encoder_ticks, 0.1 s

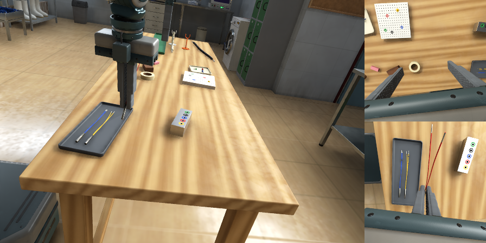R joints 98 39 -104 100 -84 74 -20, 629 -188 107, 3 10 -99, 98 -18 1, 5. L joints 83 31 -64 80 80 -111 46, 698 230 211, 0 0 -100, 0 -100 0, 128. Torso joints 672. Camera 711 -744 381, 10 87 -48, 99 -2 16
3157,2490,862,3182,1089,2888,1817,5,2995,2402,1321,2964,2956,784,2574,128,672

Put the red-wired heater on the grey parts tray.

3171,2451,803,3240,1042,2966,1899,7,2995,2402,1321,2963,2956,784,2573,128,672
